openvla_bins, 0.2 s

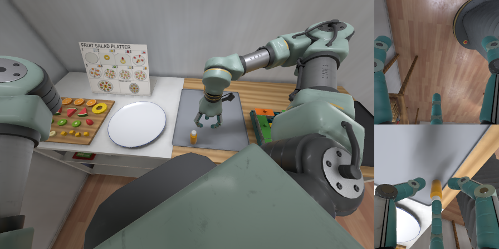R 88 -9 554, 0 58 82, -10 81 -57, 42, tips 0 -29 147, 25 14 146, -25 15 146. L -468 212 236, 0 58 81, 85 -42 30, 142, tips 0 82 147, 71 -41 147, -71 -41 147. Base. Head -31 54. Camera 589, 0 -58 -81

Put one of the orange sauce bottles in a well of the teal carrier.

104 139 126 128 128 128 76 128 128 128 128 128 128 128 128 128 128 128 128 128 128 128 255 128 128 128 128 128 128 128 128 128 128 128 128 128 128
